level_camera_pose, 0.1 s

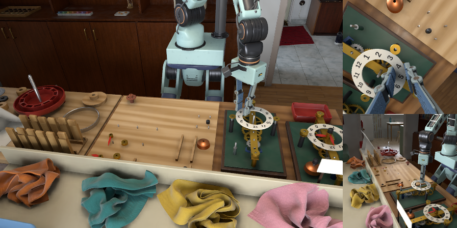R 219 570 756, 0 100 0, -61 0 79, 23. Base. Camera 681, -4 61 79, 100 6 0
R555643439500600500439500579023 B500500500

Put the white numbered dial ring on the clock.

R555643439500600500440500580012
